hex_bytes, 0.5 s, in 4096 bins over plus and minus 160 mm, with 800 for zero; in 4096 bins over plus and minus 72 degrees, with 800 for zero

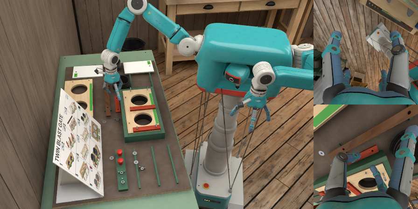R -215 1037 1274, 1 100 1, 89 -1 45, 34, tips 0 -24 123, 95 0 110, 0 24 123, -95 0 110. L 399 841 880, 0 100 0, -98 0 19, 126, tips 0 73 123, 73 0 123, 0 -73 123, -73 0 123. Base. Camera 1135, 1 67 75, 100 -2 0

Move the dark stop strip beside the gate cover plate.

B2E74E9457FF8009A9BA2800800800800800800800800800800800800800800800800800800000800800800800800800800800800800800800800800800
